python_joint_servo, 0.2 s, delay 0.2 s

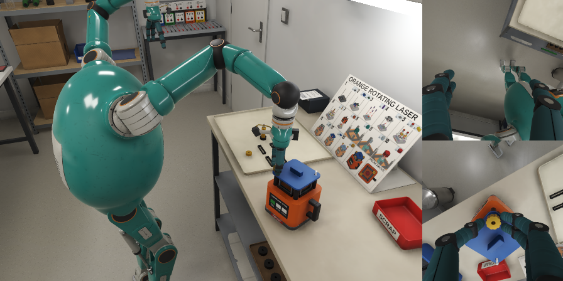R joints 119 10 113 110 74 82 39, 345 -475 185, 0 0 -100, 66 75 0, 28, tips 0 -23 145, 12 22 146, -12 22 147. L joints 129 94 -79 114 -51 111 -36, 300 300 391, 0 0 -100, 0 -100 0, 126, tips 0 75 145, 12 -74 147, -12 -74 147. Torso joints 484. Base. Camera -184 -1015 772, 41 73 -55, 86 -51 -3
right.servo_j([2.077, 0.173, 1.965, 1.917, 1.288, 1.433, 0.676])
right.gripper.move(0.028)
right.move_thumb(0.000, -0.023, 0.145)
right.move_index(0.012, 0.022, 0.146)
right.move_middle(-0.012, 0.022, 0.147)
left.servo_j([2.248, 1.640, -1.380, 1.983, -0.891, 1.930, -0.633])
left.gripper.move(0.126)
left.move_thumb(0.000, 0.075, 0.145)
left.move_index(0.012, -0.074, 0.147)
left.move_middle(-0.012, -0.074, 0.147)
torso.move(0.484)
base.move(0.000, 0.000, 0.000)

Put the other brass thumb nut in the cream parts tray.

right.servo_j([2.022, 0.148, 1.898, 1.929, 1.335, 1.506, 1.552])
right.gripper.move(0.027)
right.move_index(0.012, 0.021, 0.146)
left.servo_j([2.254, 1.641, -1.376, 1.984, -0.889, 1.934, -0.629])
torso.move(0.483)
